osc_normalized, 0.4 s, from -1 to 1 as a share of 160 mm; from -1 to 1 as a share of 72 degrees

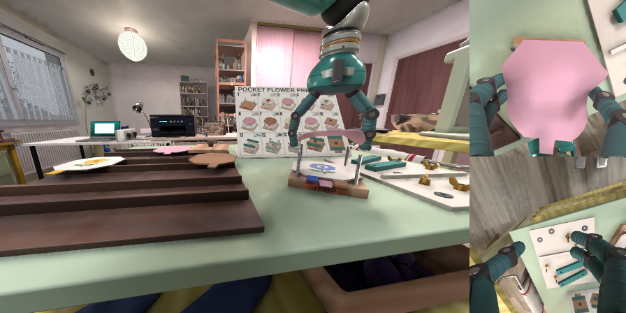R 404 -420 996, 0 0 -100, -1 100 0, 60, tips 0 -39 145, 12 38 146, -12 38 146. L 510 -144 886, 0 0 -100, -34 -94 0, 105, tips 0 62 146, 12 -61 147, -12 -59 147. Base. Camera 184 9 925, 97 9 -23, 9 -100 0

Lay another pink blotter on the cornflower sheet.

[0.000, 0.000, 0.000, 0.000, 0.000, 0.000, 0.04, 0.000, 0.000, 0.000, 0.000, 0.000, 0.000, 0.000, 0.000, 0.000, -0.007, 0.009, -0.134, 0.000, 0.000, 0.000, -0.66, 0.000, 0.000, 0.000, 0.000, 0.000, 0.000, 0.000, 0.000, 0.000, 0.000, 0.000, 0.000]
